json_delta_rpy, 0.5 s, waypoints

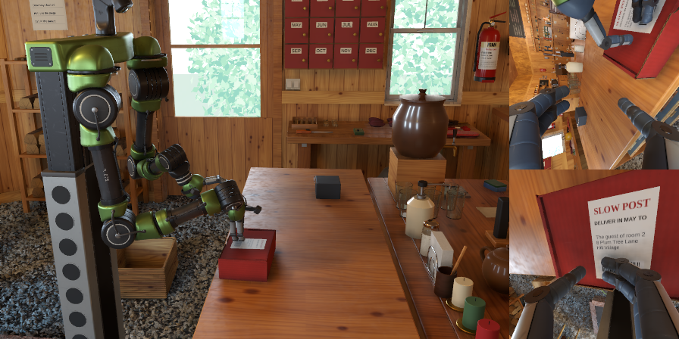R 438 16 912, 4 31 -95, -2 -95 -31, 22, tips 0 -21 145, 12 19 146, -12 19 146. L 363 120 1003, 88 21 -42, -41 -9 -91, 70, tips 0 44 146, 12 -43 146, -12 -43 146. Base. Camera 693 -1566 1650, -12 95 -30, 99 12 -1

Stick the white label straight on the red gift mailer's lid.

{"right": {"position": {"x": -0.6, "y": -37.8, "z": -6.7}, "rotation": {"roll": 0.1, "pitch": 0.0, "yaw": -0.1}, "grip": 0.19, "thumb": {"thumb_x": 0.0, "thumb_y": -0.3, "thumb_z": 0.1}, "index": {"index_x": 0.0, "index_y": 1.5, "index_z": 1.0}, "middle": {"middle_x": 0.0, "middle_y": 1.6, "middle_z": 0.7}}, "left": {"position": {"x": 0.6, "y": 0.4, "z": 0.0}, "thumb": {"thumb_x": 0.0, "thumb_y": 0.3, "thumb_z": 0.0}, "index": {"index_x": 0.0, "index_y": 0.2, "index_z": 0.4}, "middle": {"middle_x": 0.0, "middle_y": 0.5, "middle_z": 0.7}}, "base": {"forward": 0.1, "left": 0.1, "turn_left": 0.0}}
